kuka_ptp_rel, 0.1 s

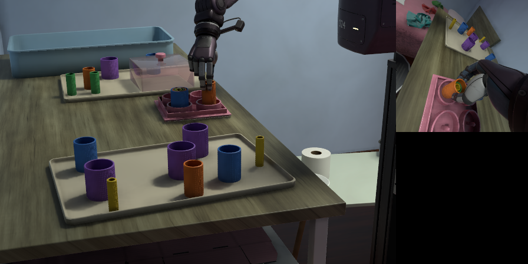R joints 88 82 -107 123 98 -40 -32, 377 -225 78, 0 1 -100, 45 89 1, 29, tips 12 17 104, 20 58 106, 5 58 106, -9 36 47, -18 35 43. Torso joints 634. Base. Camera 745 1162 475, -22 -91 -34, -97 24 -2

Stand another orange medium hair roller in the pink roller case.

PTP_REL {A1 -0.40, A2 -0.13, A3 -0.15, A4 -0.21, A5 -0.15, A6 0.44, A7 -0.21}
GRIP(13.8)
